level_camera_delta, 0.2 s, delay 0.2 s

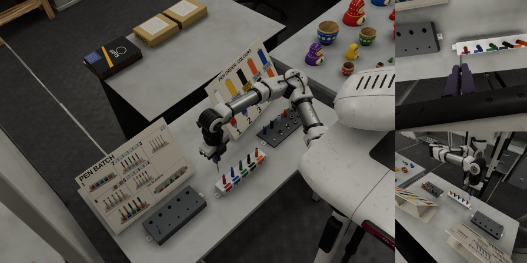R -74 1131 795, 0 100 0, 69 0 73, 5. Base. Camera 1362, -10 77 63, 99 13 0

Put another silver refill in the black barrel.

R581492563500500499495
